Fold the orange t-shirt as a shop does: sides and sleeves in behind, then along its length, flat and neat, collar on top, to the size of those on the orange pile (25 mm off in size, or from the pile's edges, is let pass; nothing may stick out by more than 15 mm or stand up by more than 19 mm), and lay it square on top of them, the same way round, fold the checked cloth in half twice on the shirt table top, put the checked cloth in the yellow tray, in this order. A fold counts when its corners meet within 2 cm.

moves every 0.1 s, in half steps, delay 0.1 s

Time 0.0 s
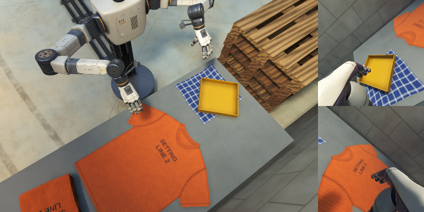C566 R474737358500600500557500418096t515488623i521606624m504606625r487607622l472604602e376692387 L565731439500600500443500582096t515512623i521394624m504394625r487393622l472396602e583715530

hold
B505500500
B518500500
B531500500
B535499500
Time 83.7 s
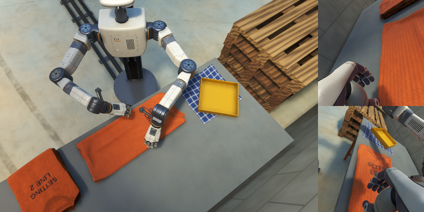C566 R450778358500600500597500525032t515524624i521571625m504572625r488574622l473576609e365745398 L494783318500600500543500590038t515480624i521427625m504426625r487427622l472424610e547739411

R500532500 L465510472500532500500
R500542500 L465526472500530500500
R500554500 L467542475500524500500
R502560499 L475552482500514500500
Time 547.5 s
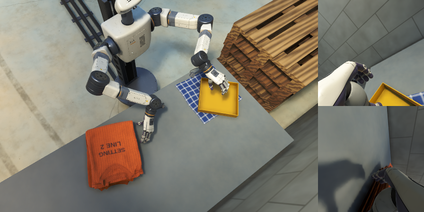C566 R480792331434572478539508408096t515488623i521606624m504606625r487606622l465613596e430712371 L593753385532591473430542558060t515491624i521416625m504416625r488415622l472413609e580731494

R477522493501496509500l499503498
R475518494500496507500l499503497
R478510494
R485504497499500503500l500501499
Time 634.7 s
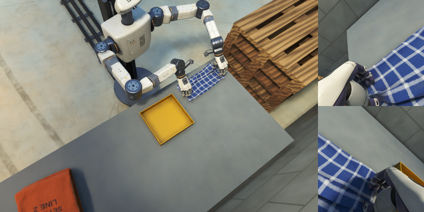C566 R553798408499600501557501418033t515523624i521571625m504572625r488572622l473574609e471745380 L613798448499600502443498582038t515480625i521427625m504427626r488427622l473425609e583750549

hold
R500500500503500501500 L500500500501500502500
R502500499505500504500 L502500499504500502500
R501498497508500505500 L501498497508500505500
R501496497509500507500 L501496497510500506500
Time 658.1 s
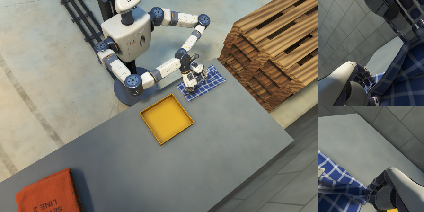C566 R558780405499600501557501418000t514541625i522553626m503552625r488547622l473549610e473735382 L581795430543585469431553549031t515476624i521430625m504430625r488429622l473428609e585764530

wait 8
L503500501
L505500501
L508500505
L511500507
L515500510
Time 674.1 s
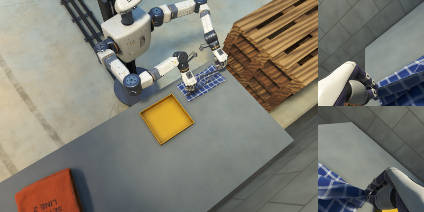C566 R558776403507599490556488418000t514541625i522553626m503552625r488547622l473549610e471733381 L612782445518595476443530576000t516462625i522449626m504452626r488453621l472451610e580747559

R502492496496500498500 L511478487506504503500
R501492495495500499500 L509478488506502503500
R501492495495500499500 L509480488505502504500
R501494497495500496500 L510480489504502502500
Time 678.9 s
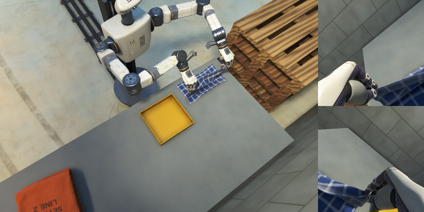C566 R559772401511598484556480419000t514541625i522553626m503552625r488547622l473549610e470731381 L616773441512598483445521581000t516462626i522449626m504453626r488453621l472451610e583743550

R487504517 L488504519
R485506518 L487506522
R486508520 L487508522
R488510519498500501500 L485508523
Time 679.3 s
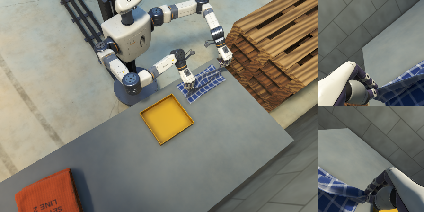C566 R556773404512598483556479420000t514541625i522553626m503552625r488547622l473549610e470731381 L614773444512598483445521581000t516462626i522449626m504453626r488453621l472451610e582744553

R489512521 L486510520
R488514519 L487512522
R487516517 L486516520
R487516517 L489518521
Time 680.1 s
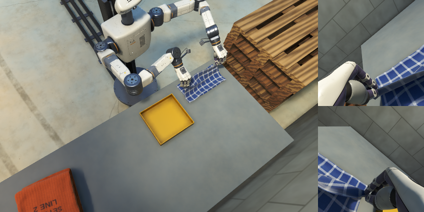C566 R551779411512598482556479420000t514541625i522553626m503552625r488547622l473549610e472734382 L609779452512598483445521581000t516462626i522449626m504453626r488453621l472451610e578745562

R491522512e504504502 L490522515
R492522514 L490522515
R492522514 L492524514
R493522511 L492522514
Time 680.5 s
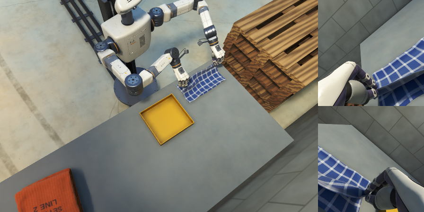C566 R549784414512598482556479420000t514541625i522553626m503552625r488547622l473549610e472735382 L607783456512598483445521581000t516462626i522449626m504453626r488453621l472451610e576746566

R492524510 L492524514
R492526510 L493524511
R494524510 L494524510
R493526509 L494526510
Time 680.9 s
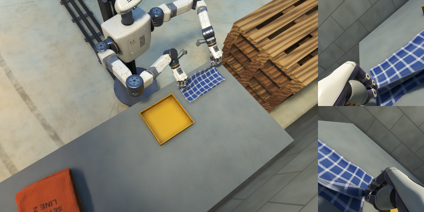C566 R547788416512598482556479420000t514541625i522553626m503552625r488547622l473549610e473738382 L605788458512598483445521581000t516462626i522449626m504453626r488453621l472451610e575747569

R495526508 L494526510
R494526506 L493526509
R496522505 L495522508
R496520505 L497518506
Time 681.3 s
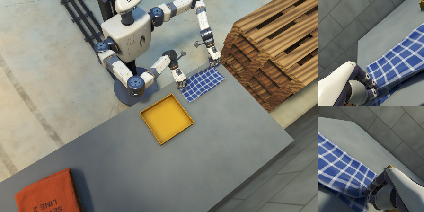C566 R546793418512598482556479420000t514541625i522553626m503552625r488547622l473549610e474741383 L604793460512598483445521581000t516462626i522449626m504453626r488453621l472451610e574748571

R498514504e505504504 L499514505
R499510503e505500504 L499512503
Re500496500
hold
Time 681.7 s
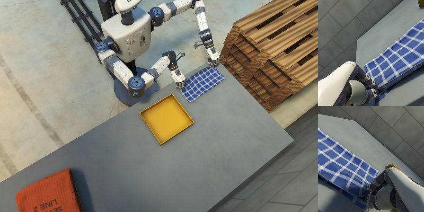C566 R546797419512598482556479420000t514541625i522553626m503552625r488547622l473549610e475742383 L604796461512598483445521581000t516462626i522449626m504453626r488453621l472451610e573747571

R500500500
hold
hold
hold
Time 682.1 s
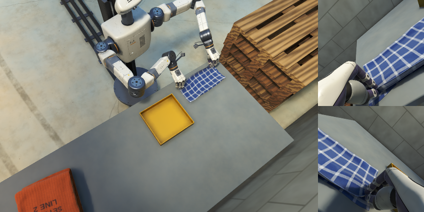C566 R546797419512598482556479420000t514541625i522553626m503552625r488547622l473549610e475742383 L604797461512598483445521581000t516462626i522449626m504453626r488453621l472451610e573748571

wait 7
R501494497 L502494499
R502488496 L502488496
R503480494 L503482494
R505476492 L506476490
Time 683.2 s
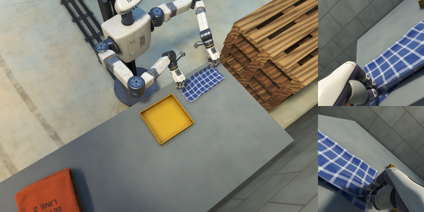C566 R546795418512598482556479420000t514541625i522553626m503552625r488547622l473549610e475742383 L604795461512598483445521581000t516462626i522449626m504453626r488453621l472451610e573748571

R507468489 L509468488
R510464485500502500500 L510464485
R510462482 L511462484e511490484
R512464481 L513462483e512490481
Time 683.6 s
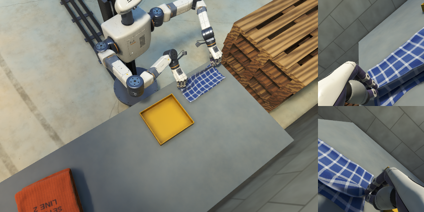C566 R548789416512598482555479419000t514541625i522553626m503552625r488547622l473549610e473739382 L606789458512598483445521581000t516462626i522449626m504453626r488453621l472451610e575748569

R514464480 L512464481e513490478
R514464480 L512466481e513494478
R514466480e495488499 L516466479e512492477
R515468477e491484496 L516468476
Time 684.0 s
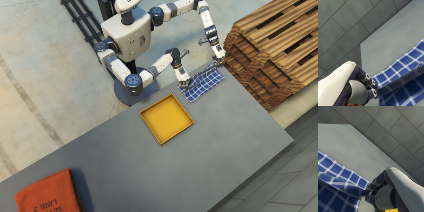C566 R550781412512598482555479419000t514541625i522553626m503552625r488547622l473549610e472734382 L608781454512598483445521581000t516462626i522449626m504453626r488453621l472451610e577746565

R517470474 L517468474
R519470473502500499500 L517468474
R519474473 L519470473
R519474473 L519472473
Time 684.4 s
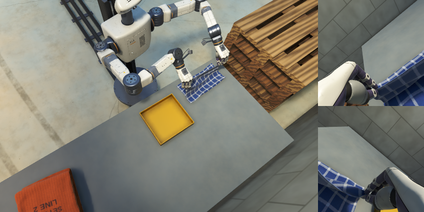C566 R554775407512598483555480419000t514541625i522553626m503552625r488547622l473549610e471732381 L612775449512598483445521581000t516462626i522449626m504453626r488453621l472451610e580744559

R519476473 L518474471
R519478473 L520476472
R519480470 L522478471
R520482467 L521480469
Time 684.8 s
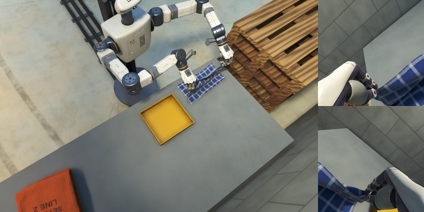C566 R558771401512598483555480419000t514541625i522553626m503552625r488547622l473549610e470730381 L616770443512598483445521581000t516462626i522449626m504453626r488453621l472451610e582743553

R522482466 L522482466
R522484466e499490503 L522484466
R520486472 L519486470
R516490476 L516488476
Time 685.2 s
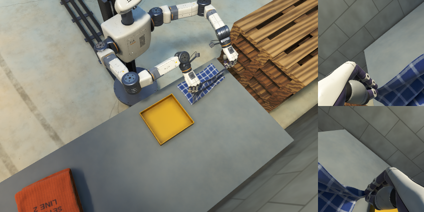C566 R562767394512598483555480419000t514541625i522553626m503552625r488547622l473549610e470729381 L620766437512598483445520581000t516462626i522449626m504453626r488453621l472451610e584741545

R513492483 L511492484
R509494488 L509494488
hold
R501498497
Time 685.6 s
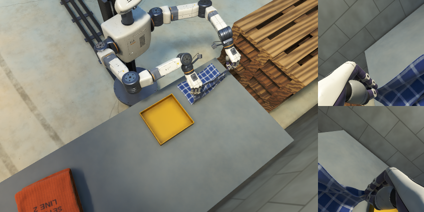C566 R565766391512598483555480419000t514541625i522553626m503552625r488547622l473549610e470728382 L623765433512598483445521581000t516462626i522449626m504453626r488453621l472451610e585741541

hold
hold
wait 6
L502496499
L502492496e500488496
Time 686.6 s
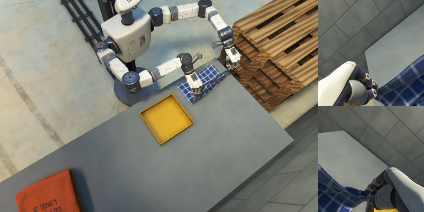C566 R565766391512598483555479419000t514541625i522553626m503552625r488547622l473549610e470728382 L623765433512598483445521581000t516462626i522449626m504453626r488453621l472451610e586741540

R503498501498500501500 L503486494
L506484494
R500498504 L503484498
R496500509 L499486505
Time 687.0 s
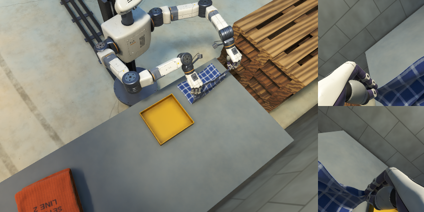C566 R565765391512598483555479419000t514541625i522553626m503552625r488547622l473549610e471728382 L624762432512598483445521581000t516462626i522449626m504453626r488453621l472451610e586739539

R492502514 L493496511
R488504519 L488506519
R487506522 L486514524
R489506521 L486514524
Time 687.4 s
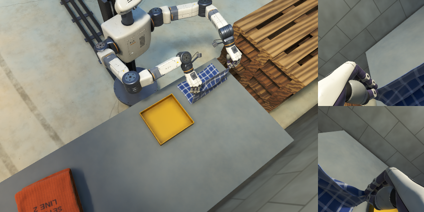C566 R564766394512598482555479419000t514541625i522553626m503552625r488547622l473549610e471728382 L622761434512598483445521581000t516462626i522449626m504453626r488453621l472451610e585739541

R489506521 L485514523
R488508519e500494500 L485516523
R487512522 L487518522
R487514522 L487520522
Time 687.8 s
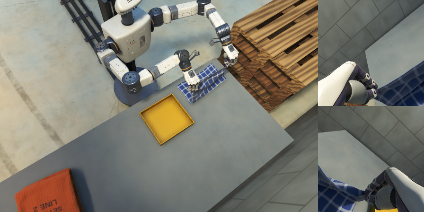C566 R561767398512598482555479419000t514541625i522553626m503552625r488547622l473549610e471728382 L619764439512598483445521581000t516462626i522449626m504453626r488453621l472451610e584740547

R487518522 L489520521
R488516519 L488520519
R488516519 L488520519
R488516519 L488520519
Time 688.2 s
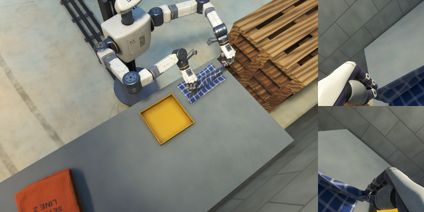C566 R559770402512598482555479419000t514541625i522553626m503552625r488547622l473549610e471729382 L617768443512598483445521581000t516462626i522449626m504453626r488453621l472451610e583742552

R487516522 L489520521
R489518521 L489520521
R489520521 L488522519
R490520518 L490524518
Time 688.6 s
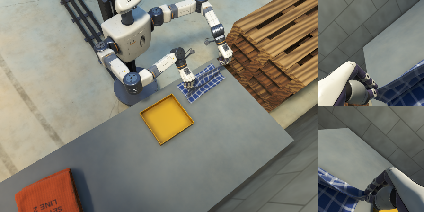C566 R556773406512598482555479419000t514541625i522553626m503552625r488547622l473549610e471731382 L615772447512598483445521581000t516462626i522449626m504453626r488453621l472451610e581743556

R490522518 L491524517
R490522518 L491524517
R490522518e504504502 L489524516
R490522518 L489524516
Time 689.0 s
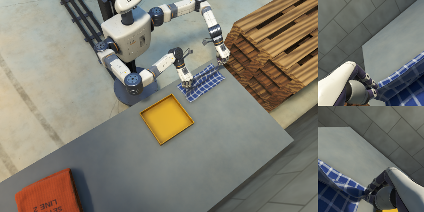C566 R554778410512598482555479419000t514541625i522553626m503552625r488547622l473549610e472733382 L612777451512598483445521581000t516462626i522449626m504453626r488453621l472451610e579744560

R489522516 L490524515
R489524516 L492524514
R490526515 L492526514
R492526514 L492526514
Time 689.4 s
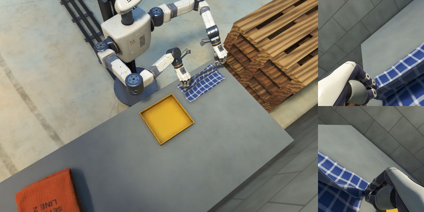C566 R551782413512598482555479419000t514541625i522553626m503552625r488547622l473549610e473735383 L610782454512598483445521581000t516462626i522449626m504453626r488453621l472451610e577746564

R492526514 L491526512
R491526512 L491526512
R491526512 L493528511
R492526510 L493528509
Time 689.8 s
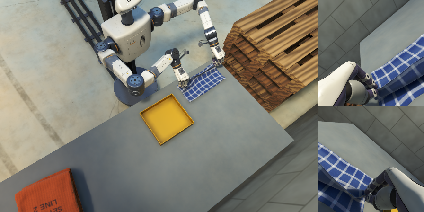C566 R550788416512598482555479419000t514541625i522553626m503552625r488547622l473549610e474738383 L609787457512598483445521581000t516462626i522449626m504453626r488453621l472451610e576747567

R493528509 L493530509
R495528508e503510501 L495528508
R495526508e504506502 L497526506
R497520506 L496522505
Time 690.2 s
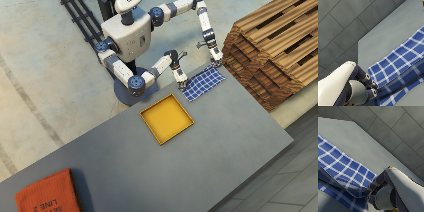C566 R548793418512598483555479419000t514541625i522553626m503552625r488547622l473549610e475741384 L607793458512598483445521581000t516462626i522449626m504453626r488453621l472451610e575748569

R498516504 L498516504
R498510504 L499510503
R498506501 L499506503
hold
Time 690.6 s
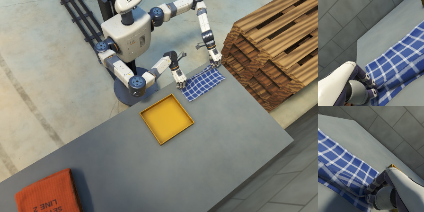C566 R548797419512598482555479419000t514541625i522553626m503552625r488547622l473549610e476742384 L607797459512598483445521581000t516462626i522449626m504453626r488453621l472451610e574748569

hold
R500500500
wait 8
Rt503518493
Rt503511495i499494497m501500499r499505501l498504501 Lt500485494i499506497m500499498r499495501l499495501
Rt502493500i499511501m500512501r499513501l497516501 Lt499503498i499491500m499489500r499482502l498487501
Rt501478500i499521499m500521500r499523501l499524501 Lt499518499i499479501m500475501r499473501l499474500
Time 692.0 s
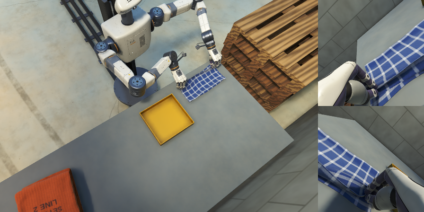C566 R548797419512598482555479419000t514541624i522554626m504553625r487550622l472551610e476742384 L607797459512598483445521581000t516463625i522449626m504452625r487450622l472449610e574748569

Rt501474501i499520500m500518500r500522499l501524499 Lt499522499i499476500m500471501l500476499
Rt500480500i500516499m500513500r501515499 Li500483499m500481499r501489499l501486499
Rm500508500r501509499l502508498 Lt500509500i500491499m500491499r501494499l502492499
Rt500498500r500505500
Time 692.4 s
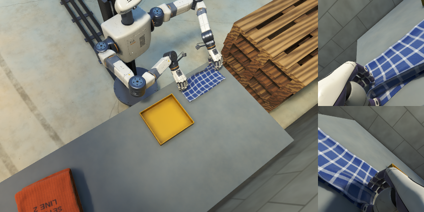C566 R548797419512598482555479419041t515518625i521575626m504573625r487573622l472577610e476742384 L607797459512598483445521581042t515482624i521426626m504424625r487426622l472424610e574748569

Ri500501500
Ll500499500
hold
Lt500499500
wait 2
R499498503501498502500 L498498501501498502500
R496496505504498502500 L496496505502498503500
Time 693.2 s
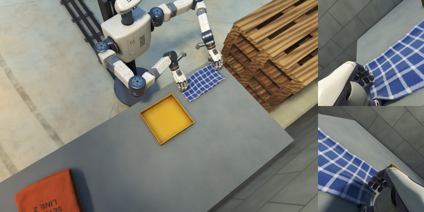C566 R548797419512598483555479419045t515517625i521577626m504577625r487577622l473579609e476742384 L607797459512598483444521581045t515483624i521424626m504423625r488423622l473421609e574748569

R493492509506500503500 L493492509505500504500
R492488510506500503500 L493490511508500505500
R491484512508500505500 L494484513508500505500
R490480511509500507500 L496478514508500505500
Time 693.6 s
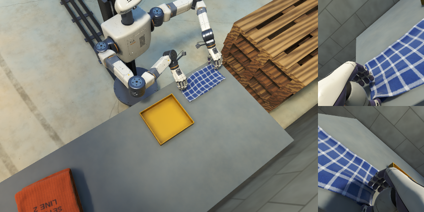C566 R546795421509599487556484419045t515517625i521577626m504577625r487577622l473579609e475742383 L605795461509599487443516581045t515483624i521424626m504423625r488423622l473421609e574748570

R489476509508500505500 L496474514508500505500
R491474508508500505500 L497474511508500505500
R493472504 L501474509505500504500
R496472500505500504500 L501472506505500504500
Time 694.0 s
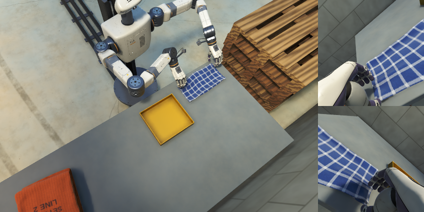C566 R544790423506600492557490418045t515517625i521577626m504577625r487577622l473579609e474740383 L605790464506599492443510581045t515483624i521424626m504423625r488423622l473421609e574747570

R496472500 L503472505
R497472499504500502500e494480497 L502472503504500502500
R497474499504500502500e496474500 L503474505504500502500
R497478499e497472502 L502478503
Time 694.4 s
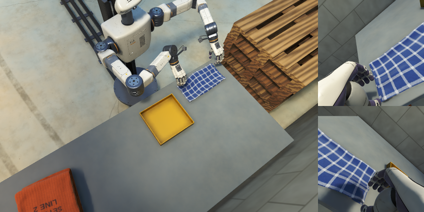C566 R543785423504600494557493418045t515517625i521577626m504577625r487577622l473579609e473737382 L605785465503600494443507582045t515483624i521424626m504423625r488423622l473421609e574746570

R498484501501500502500e497472502 L504484502503500501500
R498490501e497474502 L501490502
Re496482500
L500498500
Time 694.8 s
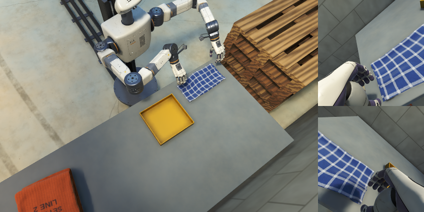C566 R543782423503600495557494418045t515517625i521577626m504577625r487577622l473579609e472732383 L605782466503600496443505582045t515483624i521424626m504423625r488423622l473421609e575745569

hold
hold
hold
R503498494502496499500t500506500i500494500m500495500r500494500l500494500 L500500500500506500500t500495500i500506500m500505500r500505500l500504500
R509498488503492501500 L500500500500512500500
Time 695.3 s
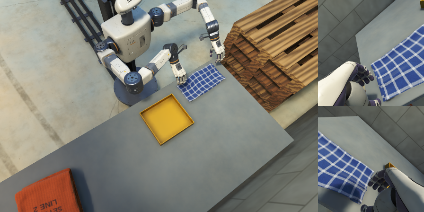C566 R543782423503600495557494418045t515517625i521577626m504577625r487577622l473579609e472731383 L605782466503600496443505582045t515483624i521424626m504423625r488423622l473421609e575745569

R514498480501488502500t500506500i500494500m500495500l500494500 L499500498501516502500t500495500i500506500m500505500r500505500
R519498473500484500500t500502500i500498500m500499500r500497500 L501500497501522502500t500496500m500504500r500504500l500504500
R525498467500478500500t500507498i500496499m500498499 L501500497500530500500t500494499i500504499m500502499l500504500
R528498460501474502500t500501500i500499500m500499500 L498500497502534499500t500498500i500501500m500502500
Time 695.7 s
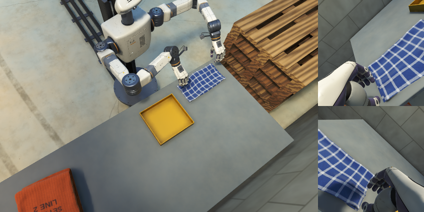C566 R546781419503600496565495424033t515523625i521571626m504572625r487570622l473573609e470731381 L605782466502600496455505589032t515477624i521430626m504429625r488429622l473426609e575746569

R528496458501472502500t500506499i500496500m500498500 L498500497502536499500t500494499i500504499m500502500e502496492
R530496457502472499500t501509498i500495499m500497499 L498500497501536502500t500501500i500499500m500501500
R531496458502472499500t500499500i499500500m500498500 L498500497501538502500
R529496459502472499500i500502500 L498502497503538501500
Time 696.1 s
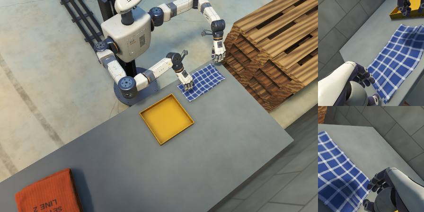C566 R552780410503600498578497438021t516531623i521566625m504570625r487570622l473573609e465733377 L605781465501600496478504598027t515473624i521433625m504431625r488430622l473428609e575745568

R529496459500472500500 L500500496502538499500
R530496457500472500500 L498500497500536500500
R531498458501472502500 L498500497500536500500
R531498458503474501500e494504497 L499502498503536501500e515494477
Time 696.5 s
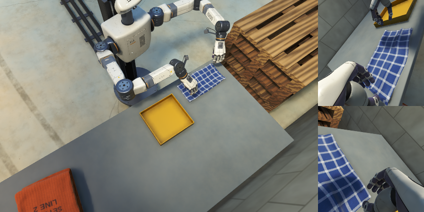C566 R558780402502600499589498455029t515525624i521569625m504569625r487570622l473573609e461735374 L604782464500600497505503600029t515475624i521431625m504431625r488430622l473428609e577746565

R529500459502474499500 L498504497503538501500
R531500458500474500500 L498502497500538500500
R532504460500472500500 L497504495500536500500
R533506462500472500500 L498506497502536499500
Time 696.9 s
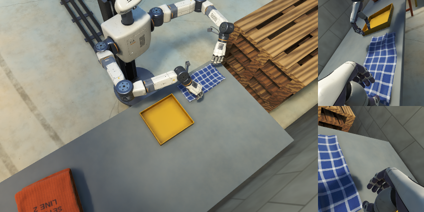C566 R565780393501600500596499473029t515525624i521569625m504569625r487570622l473573609e461737374 L604782464499600498531502595029t515475624i521431625m504431625r488430622l473428609e580745560

R533508462500472500500 L498510497502536499500
R533508462500474500500 L498510497502536499500
R533510462500474500500 L497508495502538499500
R533510462498472501500 L495508496502538499500
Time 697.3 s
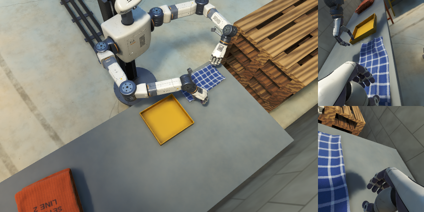C566 R572781386501600501600499491029t515525624i521569625m504569625r487570622l473573609e465741376 L603784463500600499554501584029t515475624i521431625m504431625r488430622l473428609e582746554

R534508459498472501500 L496510498502536499500
R533508462501474502500 L498510497502536499500
R529508467500478500500 L498508497502532499500
R524508474500480500500 L498506497501526502500
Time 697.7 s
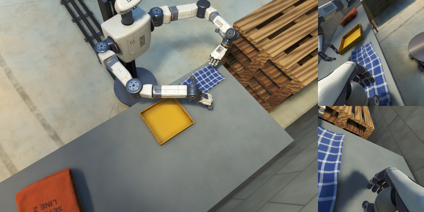C566 R578783378499600501599501510029t515525624i521569625m504569625r487570622l473573609e473745382 L603786462500600500574500567029t515475624i521431625m504431625r488430622l473428609e584747547

R518506480498484501500 L497504499501520502500e505496481
R512504486498490501500 L497504499500514500500
R507500491497494499500 L499502498502508499500
R502500496499498498500
